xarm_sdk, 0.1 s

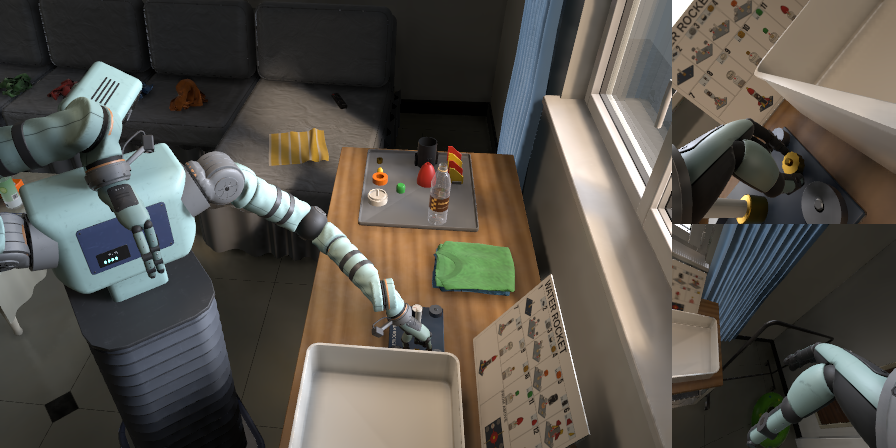R 405 -10 643, 0 0 -100, 100 0 0, 81, tips 13 -10 103, 18 89 104, 3 90 105. L 433 554 29, -1 -1 -100, -71 -70 1, 18, tips 13 -20 104, 13 -62 106, 6 -38 53. Base. Camera 1138 -107 1242, -66 40 -63, 53 85 -2
right.set_servo_cartesian([404.7, -10.5, 643.3, -179.9, 0.1, 90.0])
right.set_gripper_position(850)
right.move_thumb(12.6, -10.4, 103.3)
right.move_index(17.8, 89.0, 104.3)
right.move_middle(3.4, 89.6, 105.3)
left.set_servo_cartesian([432.9, 554.2, 28.7, 179.2, -0.3, -45.5])
left.set_gripper_position(185)
left.move_thumb(12.7, -19.8, 104.4)
left.move_index(13.3, -62.3, 105.6)
left.move_middle(5.6, -37.5, 53.4)
base.move(0.0, 0.0, 0.0)

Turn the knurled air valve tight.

right.set_servo_cartesian([405.3, -10.3, 643.1, -180.0, 0.0, 90.0])
left.set_servo_cartesian([433.7, 553.6, 28.6, 179.7, 0.2, -20.2])
left.set_gripper_position(197)
left.move_thumb(12.6, -17.9, 104.3)
left.move_index(13.3, -61.2, 105.6)
left.move_middle(5.6, -36.5, 58.5)
